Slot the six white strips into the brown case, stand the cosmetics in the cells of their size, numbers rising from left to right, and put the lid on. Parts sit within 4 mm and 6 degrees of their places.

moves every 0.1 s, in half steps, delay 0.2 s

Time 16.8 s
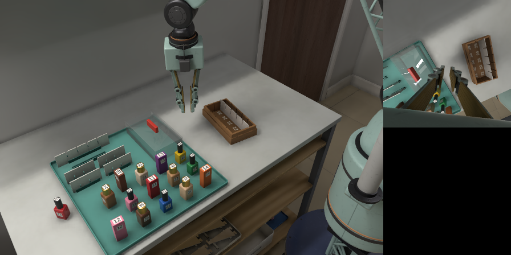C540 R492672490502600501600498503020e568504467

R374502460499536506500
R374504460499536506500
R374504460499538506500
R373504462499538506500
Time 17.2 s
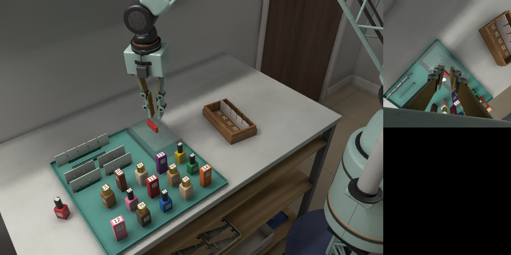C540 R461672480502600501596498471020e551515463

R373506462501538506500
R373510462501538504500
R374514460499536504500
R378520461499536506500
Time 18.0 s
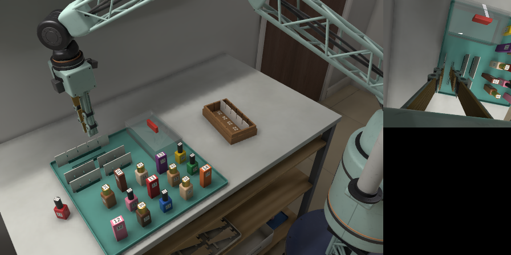C540 R411674464503600500568498427020e517551455

R494522499
hold
R500502500
hold
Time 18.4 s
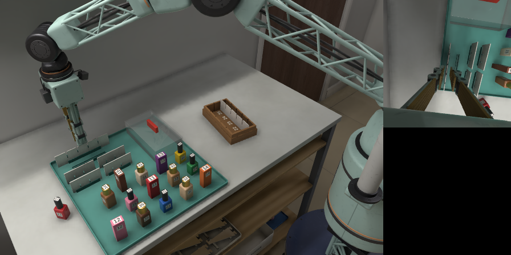C540 R401682461502600500561499421020e512560454

hold
hold
R500528500
R500550500
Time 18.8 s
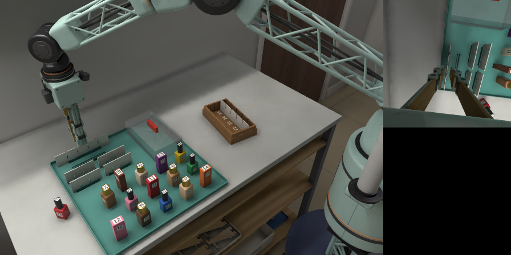C540 R401682461500600500561500421020e512559454

R500544500
R500516500500500502480
R500502500
hold
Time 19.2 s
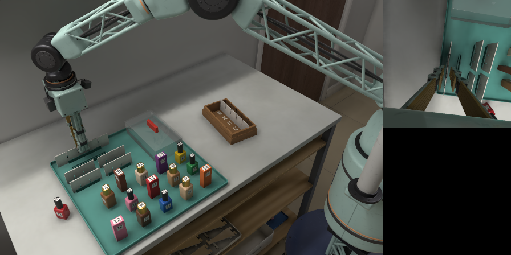C540 R401690461501600500561499421020e511562454

hold
hold
hold
R500496500
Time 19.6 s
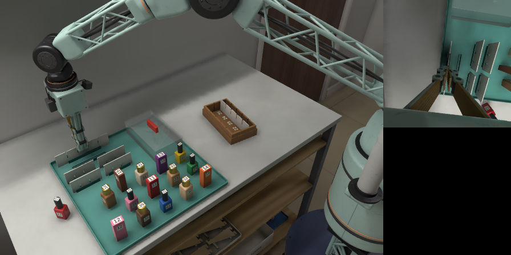C540 R401690461500600499561500421002e511561454

R502474500
R506448501502498500500
R529418509502492500500
R556408517500484498500
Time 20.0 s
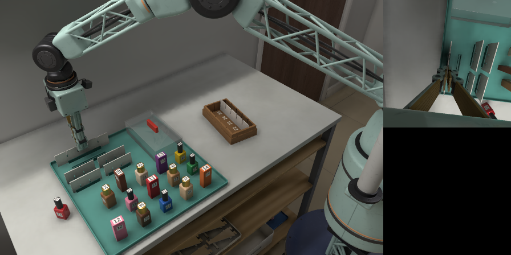C540 R402688461500600499561500421001e512560454

R584418526500474498500
R604442530501468496500
R615464535501464496500
R623476537501460496500
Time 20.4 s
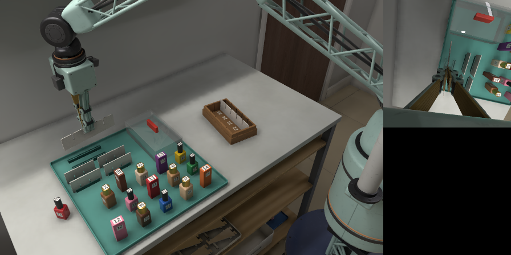C540 R413670464498600501570502429001e524542455

R627490538501460494500
R627494538502460492500
R627500538502460492500
R629500538501460494500
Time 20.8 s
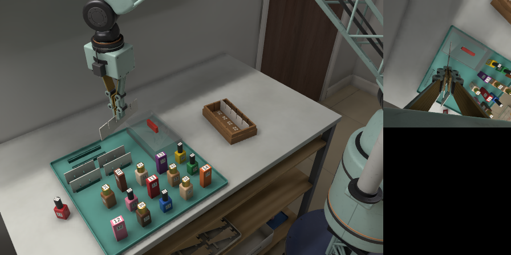C540 R439665472496600501588504452001e544521459

R629500538501460494500
R628500540502460492500
R627500538502460492500
R627502538501460494500
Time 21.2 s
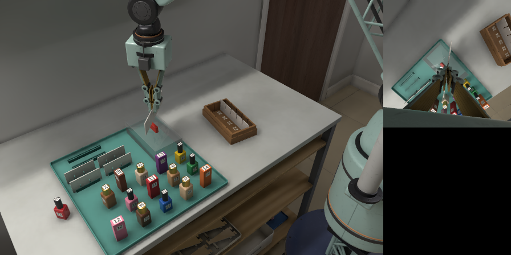C540 R467664481496600501598504481001e562507462

R627502538501460494500
R626506540501460494500
R627510538502460492500
R623516537504462493500
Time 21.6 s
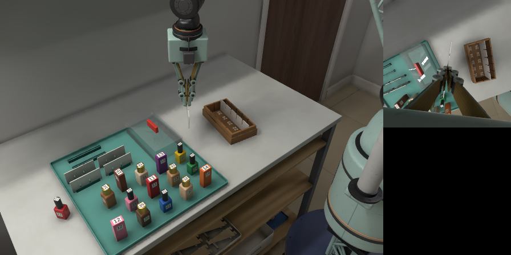C540 R492665488496600501600504508001e580498466

R607528533503466495500
R586538526503472495500
R552540516501484494500
R521536507501494494500
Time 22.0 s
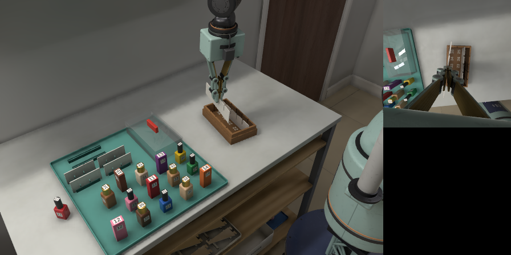C540 R519667497497600501593503537001e593492469

R505524503
R500510500
hold
hold
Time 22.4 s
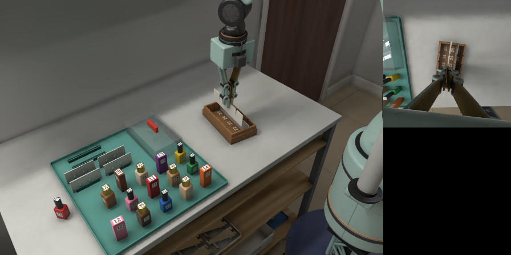C540 R528676500499600502588500547001e591494472

hold
R500512500
R500522500
R498518500
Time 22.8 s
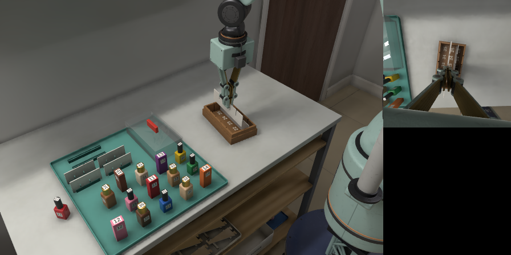C540 R528676500499600502588500547001e590494472

R500508500
R504502501
hold
R498500500
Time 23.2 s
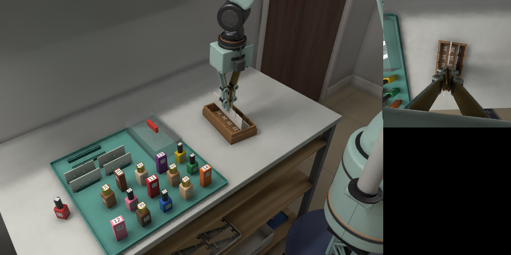C540 R528679500499600502588500547001e587495473

R495502497
R499504496
R503504497
R506504499
